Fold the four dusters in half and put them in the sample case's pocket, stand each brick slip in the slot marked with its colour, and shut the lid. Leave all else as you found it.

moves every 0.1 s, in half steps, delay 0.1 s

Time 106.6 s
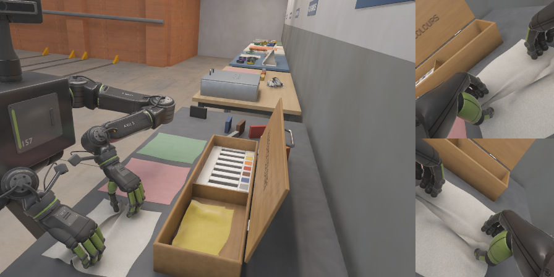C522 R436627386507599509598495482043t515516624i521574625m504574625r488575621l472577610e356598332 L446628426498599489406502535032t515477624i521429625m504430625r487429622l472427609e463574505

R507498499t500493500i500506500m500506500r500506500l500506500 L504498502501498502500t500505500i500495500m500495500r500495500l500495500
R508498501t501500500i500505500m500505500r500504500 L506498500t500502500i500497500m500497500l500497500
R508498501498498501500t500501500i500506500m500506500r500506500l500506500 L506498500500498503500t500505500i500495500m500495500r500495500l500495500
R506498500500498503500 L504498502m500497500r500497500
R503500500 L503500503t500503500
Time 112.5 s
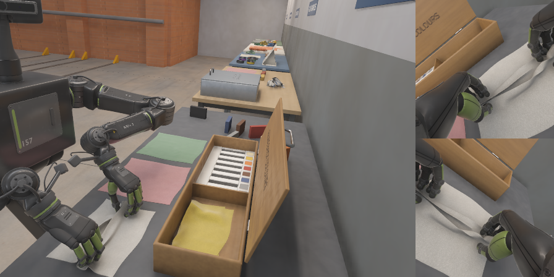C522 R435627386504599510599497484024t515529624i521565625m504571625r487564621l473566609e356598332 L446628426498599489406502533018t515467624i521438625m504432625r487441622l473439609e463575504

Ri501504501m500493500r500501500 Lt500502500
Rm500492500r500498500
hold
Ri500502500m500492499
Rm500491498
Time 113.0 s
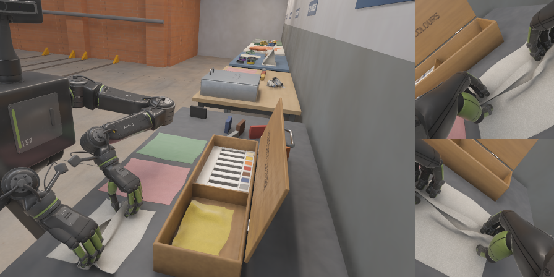C522 R436626386504599509599497484027t515527624i521568626m504570626r487568621l472569609e356598332 L446628426498599489406502533020t515469624i521437625m504432625r487441622l473439609e463575504

Rt501502500i500498500m500493499r500498500l500498500
R493510504t501504500i500495500m500497499r500496500l500495500 L493508504t500496500i500502500m500505500
R491508502i500495500m500498499r500496500 L493506504t501490498i500505499m500507499
Rt500501500i500499499r500495500l500496500 Lt501484496i500508498m500509499
R493506504t500505499i500497499m500495499l500497500 L493504504t501487496m500509498
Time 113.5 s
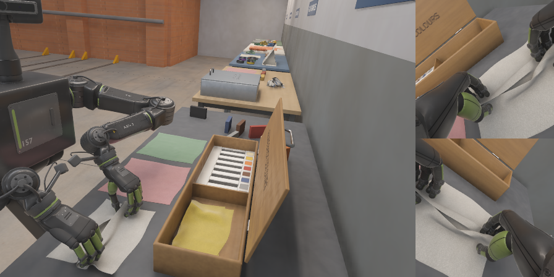C522 R435627386504599510599498484022t515530624i521564626m504570625r487564621l472565609e356598332 L446628426498599489406501533016t515466623i521439625m504432625r487441622l473439609e463575504

Rt501511497i500495498m500493499 Lr500501500l500501500
Rt501515495i499492498m500491498 L495504504501500502500t500497499i500503499m500506499r500502500l500502500
L497504503t500495498i500504499m500505499
Rm500493499r500499500l500499500 Li500505499l500502500
Rt500503499 Lr500502500
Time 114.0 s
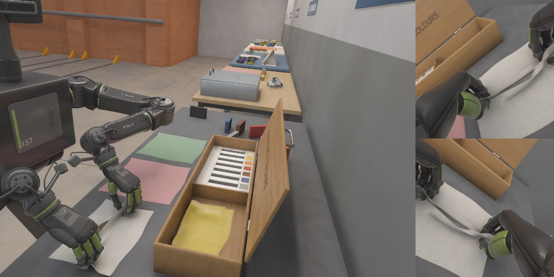C522 R435627386503599510599498484004t516543620i520557623m504566624r487561621l472562609e356598332 L446629426497599490406501533001t516457621i521443624m504439624r487442622l473441609e463575504

Ri500497499r500498500l500499500 Lt501494498m500504499l500502500
Rt500503499m500495499l500499500 Li499505498r500503499
Rt501504499r500498500l500499500 Li499506498r500504499
Rl500499500 L495506504l500501500
Lt501493497
R496506501i500496499m500495499l500499500 L495504504m500503500r501502499
hold
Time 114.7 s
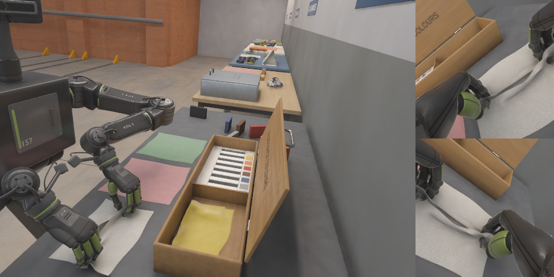C522 R435627386503599510599498484002t516543620i520557623m504564624r487558621l472560609e356598332 L446629426497599490406501533000t516457621i521443624m504441624r487446621l472443609e463576504

Rt500504499 Lt501493498
Rr500499500 Lm500504499
Rl500499500
R494502502i500495499 L495500504t501493497i500507498l500501500
R494496502t500505498m500495499 L495494504
R495486504 L497486503
R497478503t500506498i500494498m500496499r500499500l500499500 L497476503499502498500t500495498i499506498m501502500r500499500
R500472503m500497500 L497470503t500500501i500503499r499499501
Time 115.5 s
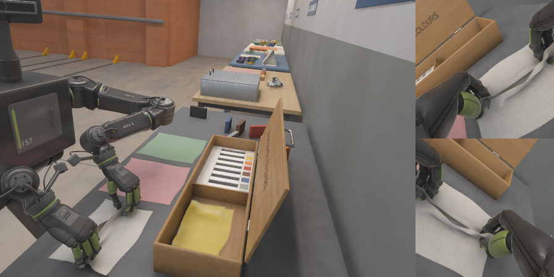C522 R435626386502599510599499484001t516543621i521557624m504561624r487557621l472559609e357598332 L445627426497599490406500533000t516457622i521443625m504443624r488447621l472444609e463575504

R501468504m500497500 L498466501t500501501m500500501
R501466504t500507498r500499500l501499500 L498466501r500499501l500501500
R500466503m500497499 L500466503t500498499m500501500r500501500
R500468503i499493498r500498500l500499500 L500466503
R501468504t500508497m500497499l500499500 L500468503l500501500
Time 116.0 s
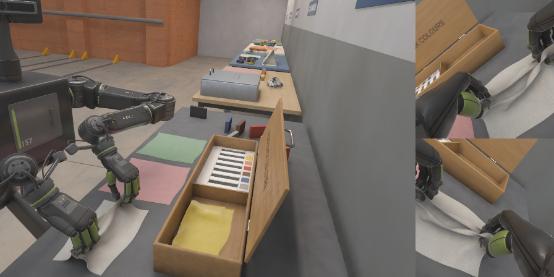C522 R435618386502599510599499483000t516543621i521557624m504559624r487556621l473557609e360596332 L445619426497599490406501534000t516458623i521444624m504443625r488446622l472445609e463571504

R504468505l500499500 L500468503e500476497
R504466505i500492497m500497499r500499500l500499500 L501466504500498500500e503476503
R504466505l500499500 L504466505e501478502
R505466503500498500500m500497499 L504466505
R507470505 L504468505
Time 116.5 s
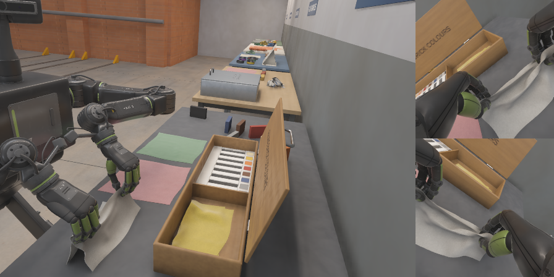C522 R436609387502600510599499484000t516543622i521557625m504559624r487554621l472556609e367593332 L446610426498599490406501533000t516458622i521444624m504444625r487447621l472446609e464564505

R508466503502498499500 L505466506500498500500
R510466505 L505468506
R510468505500498500500 L507468505500498500500
R510470505m501497499 L507470505
R507472505500498500500 L505474506498498501500
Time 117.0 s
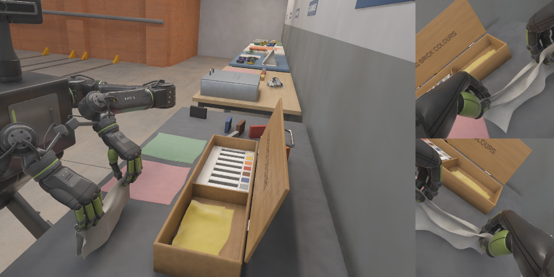C522 R438602387502599510599499485000t516543622i521557625m504558624r487554621l472556609e371591332 L447603427498599490405501532000t516458622i521444624m504444625r487447621l472446609e464561506

R507478505 L505480506
R504484505t500509497 L504484505500498500500
R503490503
L498496501
Ri499491497r500499500l500499500
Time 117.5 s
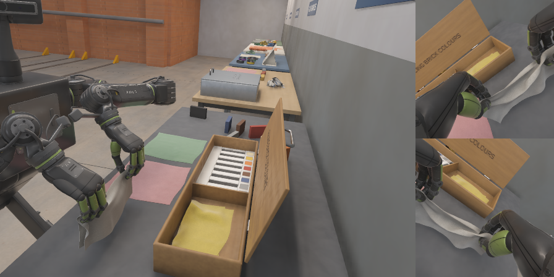C522 R440597388502599510599499486000t517543622i521557625m504558625r487554621l472556609e376589333 L449598428498599490405501530000t516458622i521444624m504444625r487447621l472446609e463558507

hold
hold
Rm500496498
hold
L498498504
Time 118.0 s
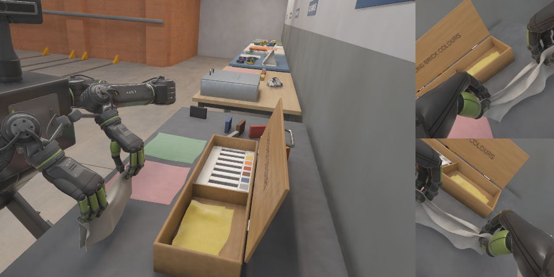C522 R440597388502599510599499486000t516543622i521557625m504558625r487553621l472555609e375589333 L449598428498599490405501530000t516458622i521444624m504444625r487447621l472446609e463558507

Rm500496499
hold
L500498503
Rt500510496
hold
hold
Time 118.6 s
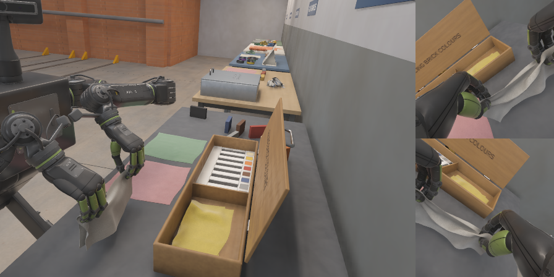C522 R440597388502599510599499486000t516543622i521557625m504558625r487553621l472555609e375589333 L449598428498599490405501530000t516458622i521444624m504444625r487447621l472446609e463558507

R503496503 L502498506
R509494508 L509496508
R519492513 L518492511
R524492516 L526492515
R528492518498498501500 L531492518
R533492519 L534492518
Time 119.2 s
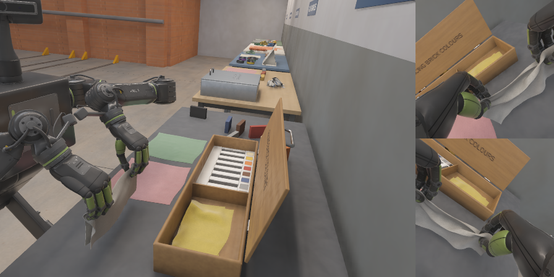C522 R444596390502599510599499486000t516543622i521557625m504558625r487553621l472555609e380589335 L453597430498599490405501530000t516458622i521444624m504444625r487447621l472446609e463559511

R536494517500500500500 L534492518e496496530
R534494515 L533494517e496494530
R533494514 L534494515
R535496512500500500500 L536494514
R535496512 L535496512
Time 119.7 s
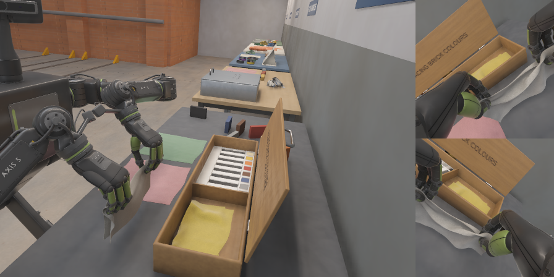C522 R454595394501599510599500487000t516543622i521557625m504558625r487553621l472555609e391588341 L463596434497599490405500531000t516458622i521444624m504444625r487447621l472446609e462558520

R533496511 L533496511
R533496508 L533496508500498500500
R532498507 L535496507
R532500504 L534498505
R532498504 L534498505
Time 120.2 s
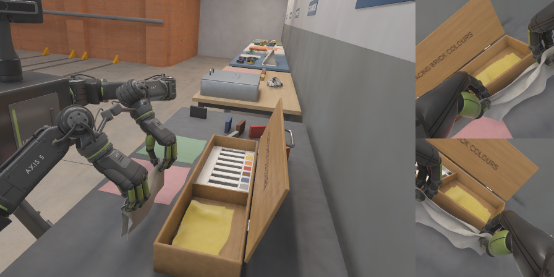C522 R463594396501599510599500487000t516543622i521557625m504558625r487553621l472555609e397587345 L473596436497599490405500530000t516458622i521444624m504444625r487447621l472446609e462559524

R531498502 L532498504
R533500501 L531500502
R534502500 L533502501
R534506497 L536504498
R533508498 L536506498
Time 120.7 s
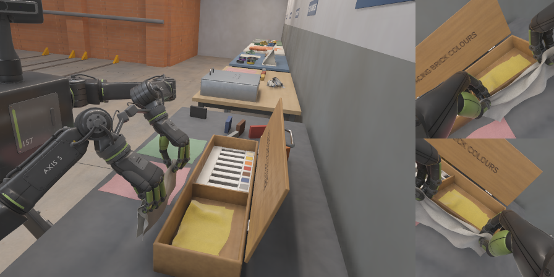C522 R472595396501599510599500487000t516543622i521557625m504558625r487553621l472555609e400587348 L481596436497599490405500530000t516458622i521444624m504444625r487447621l472446609e462561524

R534510497 L534510497
R534510497 L534512497
R533512495500500500500 L534512497e500500497
R532512494e511498509 L531512497e503502495
R530514495 L531510497
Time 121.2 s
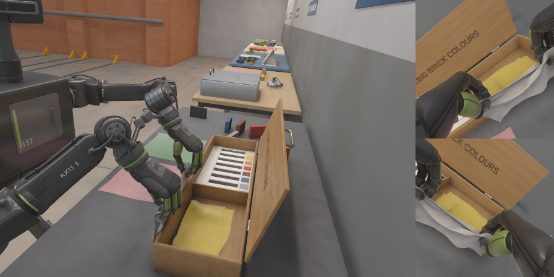C522 R483599395501599510599501487000t516543622i521557625m504558625r487553621l472555609e405587352 L492600435497599490405500530000t516458622i521444624m504444625r487447621l472446609e462562523

R529512494 L530510495
R527518495 L530516495
R529516494 L527518495
R526520493 L527520495
R526522493 L527520495
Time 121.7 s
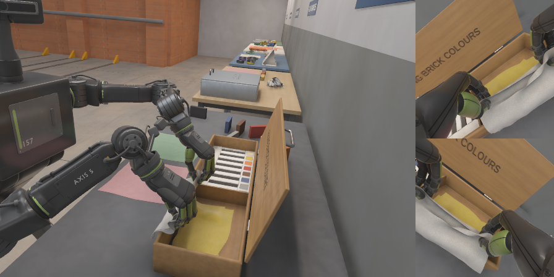C522 R490602394501599510599501487000t516543622i521557625m504558625r487553621l472555609e407587354 L499604434497599490405500530000t516458622i521444624m504444625r487447621l472446609e463564521

R525524495 L527522495
R526524493 L526524496
R525522492 L525522495
R523522493 L525522495
R523522493 L525522495
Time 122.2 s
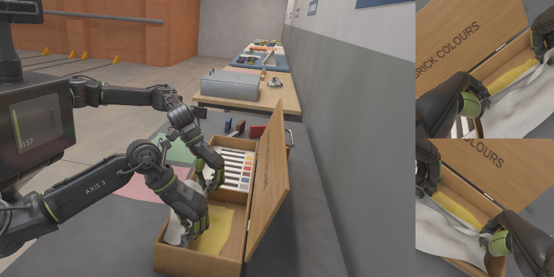C522 R499609392501599510599500487000t516543622i521557625m504558625r487553621l472555609e409589358 L508611432497599490405500530000t516458622i521444624m504444625r487447621l472446609e463569517

R525522495 L526522496
R525522495 L526522496t500497499i499503499
R525524495 L526524496t500495499i499504499m500501500r500501500
R523524493 L525524495t500498500i499503500e501506480
R520524493 L520520496t500496499i500504499
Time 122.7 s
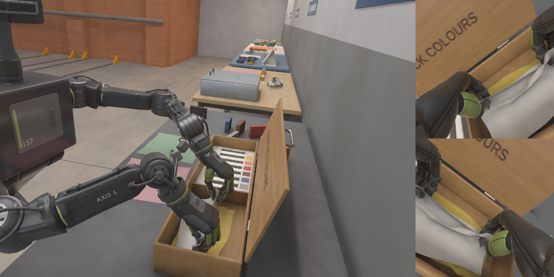C522 R505615391501599510599500487000t516543622i521557625m504558625r487553621l472555609e411589362 L514617430497599490405500530000t516458622i521444625m504444625r487447621l472446609e463571514

R516520494 L517518496500500497500t501494498i500505498m500502499r500501500
R513516497 L514516498t501491497i500507498m500503499l500501500
R509512498 L510512499t501490497r500501499
R504506499 Lt500495499i499505499m500502500r500501500
L500500500t500497499i499504499
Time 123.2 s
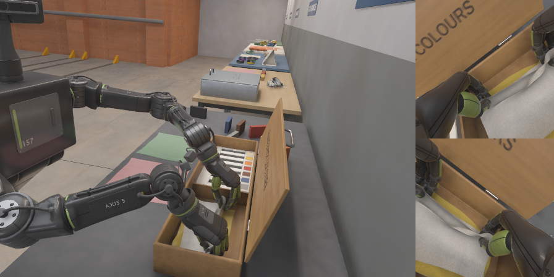C522 R510621390501599510599500487000t516543622i521557625m504558625r487553621l472555609e413590365 L519622429497599490405501530000t516458623i521444625m504445625r487448621l472447609e463573511

L498498501t500496498i499505498r500499500l500501500
Lm500502499r500501500
hold
Rt500508497i499492497m500497498 L498496501501500502500t500496499i500503499m500501499r500499500l500499500
Rt499500500i500497499m500500499r500504500l500504500 L497496500t500501500i500499500m500498500r500495500l500495500
Rt499492502i500502500m500502500r500507500l500507500 Lt500506501i500496500m500495500r500492500l500492500
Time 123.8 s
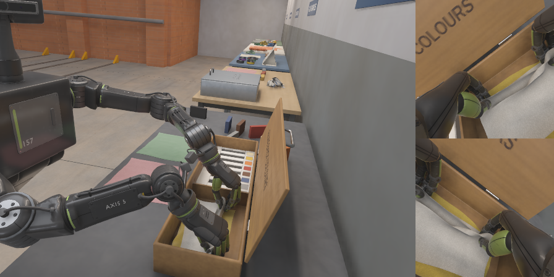C522 R511621390501599510599500487000t516543622i521557625m504558625r487553621l472555609e414590365 L520622429497599490405500530000t516459623i521445625m504445625r487449621l472447609e463573511

Rt499492502 Li500497500m500497500
R497496503500498500500t499484502i500511501m500508501r500509500l500508500 L497496500t499512501i500490500m500491500r500489500l500491500
R497494503t499492501i500506501m500504501r500505500 L497494500t500507501i500495501m500495501r500494501
R498490501500500500500t500492500i500507500m500506500r500507500l500507500 L497490500t500508500i500493500m500493500r500492500l500492500
R498486501 L497486500t500504500m500496500r500496500
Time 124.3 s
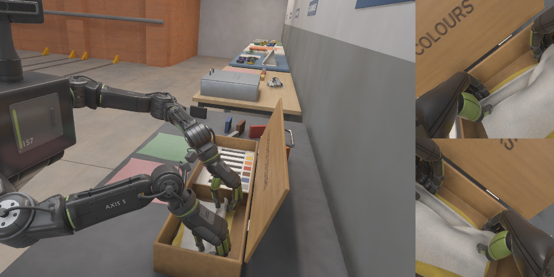C522 R511621390501599510599500488020t515529625i521564626m504564626r487563621l472565609e414590365 L520622429497599490405500530019t515470624i521436626m504437625r487436622l472435609e463573510

R501480502 L500482500
R503476500t500499500 L502478499
R504474499 L504472499
R507472499 L507470499
R510470497 L509470498
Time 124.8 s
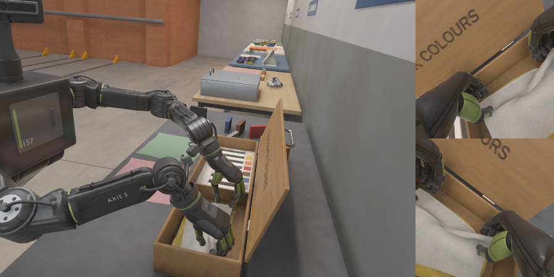C522 R512616389501599510599500487025t515527624i521567625m504567625r487567621l472569609e415587366 L521617429497599490405500530025t515473624i521433625m504433625r487433621l472431609e463571510

R510468497 L510470497
R507468499 L509466498
R503462500 L502462499
R500470500 L498470501
R497484500
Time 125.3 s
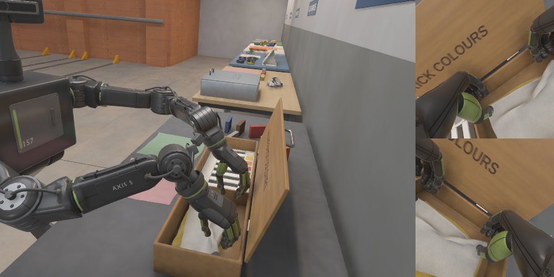C522 R514607389501599510599500487025t515527624i521567625m504567625r487567621l472569609e418582368 L523609428497599490405500530025t515473624i521433625m504433625r487433621l472431609e464567508

hold
L497498500
Rt500499500i500501500m500502500r500502500l500502500 Lt500501500i500499500m500499500r500499500l501498500
R493490501i500502500 L493490501t500502500i500498500m500498500r500498500
R484476500 L486476502t500501500i500499500m500499500r500499500
R474462501t500496500i500504500m500504500r500504500l500504500 L474462504498500501500t500504500i500496500m500496500r500496500l500496500e500480513
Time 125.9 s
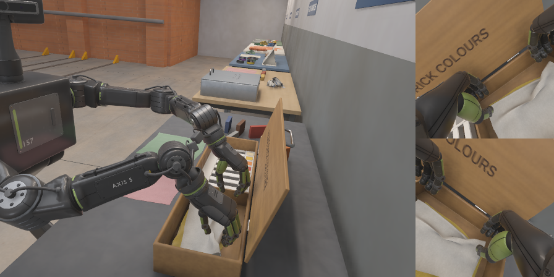C522 R514606389501599510599500487027t515526624i521568625m504568625r487568621l472570609e418581368 L523607428497599490405500530026t515474624i521432625m504432625r487432621l473430609e464566508

R466452503502500499500t500498500i500501500m500501500r500501500l500502500 L464452507t500502500i500499500m500499500r500499500l500498500e499474520
R458454510t500494500i500505500m500506500r500506500l500506500e488492474 L456456514t500506500i500494500m500494500r500494500l500494500
R452466518t500498500i500501500m500501500r500501500l500501500e486498475 L450468519500500500500t500501500i500499500m500499500r500499500l500499500
R448474529t500493500i500507500m500507500r500507500l500507500e485504479 L447474527t500507500i500493500m500493500r500493500l500493500
R445482537t500499500i500502500m500501500r500501500l500501500e486510483 L445482537t500501500i500498500m500498500r500499500l500499500
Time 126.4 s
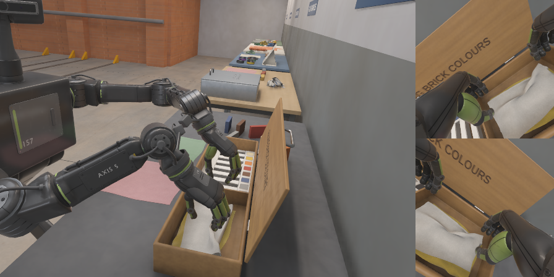C522 R504596391502599510599499487036t515521624i521572625m504573625r487573621l472575609e414580361 L513598431497599490405500530036t515478624i521427625m504427625r487427621l473425609e463561514

R443484544t500493500i500507500m500507500r500507500l500507500e491508489 L443484544t500508500i500493500m500493500r500493500l500493500
R442486550t500499500i500501500m500501500r500501500l500502500 L441486548t500501500i500499500m500499500r500499500l500498500
R444486554t500493500i500506500m500507500r500507500l501505500 L442488552t500507500i500494500m500494500r500493500l500494500
R443490557t500499500i500501500m500501500r500501500l501502500 L442492555t500501500i500499500m500499500r500499500l500498500
R443494557t500494500i500506500m500505500r500505500l500505500 L442494552t500506500i500494500m500495500r500494500l500495500
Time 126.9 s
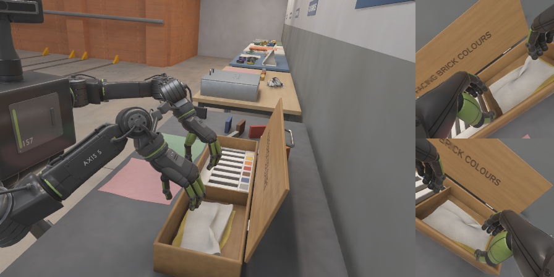C522 R489593403502599510599499487047t515516624i521578625m504578625r487579621l472581609e411582358 L498594443497599490405500530047t515484624i521422625m504422625r487422622l473419610e460560529

R445496553t500499500i500501500m501500500r501500500l500502500 L444496551t500501500i500499500m500499500r501500500l500499500
R445496550t500495500i500504500m500504500r500504500l500504500 L445498550t500505500i500496500m500495500r500496500l500496500
R445498550500500500500t501499500i500501500m500501500r500501500l500501500 L445500550t500501500i500499500m500499500r500499500l500499500
R447500549t501496500i500504500m500504500r500504500l500502500e506502510 L445502547t500504500i500496500m500496500r500496500l500497500e472498550
R448502550500500500500t500499500i500501500m500501500r500501500e507486502 L445504547500500500500t500501500i500499500m500499500r500499500l500499500e471496552
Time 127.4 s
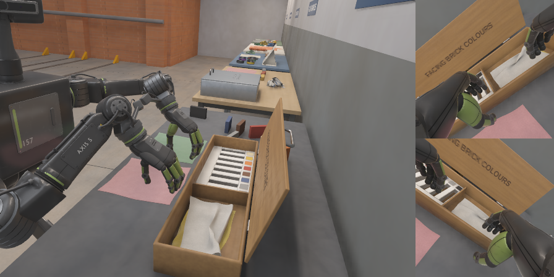C522 R475593417502599510599499487057t515511624i521583625m504583625r488583621l472587609e412585360 L484594457497599489405500530058t515489624i521417625m504416625r488417622l472413610e454561544

R447502551t500497500i500503500m500503500r500503500l500502500e507468496 L447504549t501503500i500497500m500497500r500497500l500498500
R447504551502500499500e507464496 L447506551
R451504547500500497500e510464502 L450508549
R456506543e512466508 L456510541l500499500
R465506536t500499500e512472511 L466506532t500501500
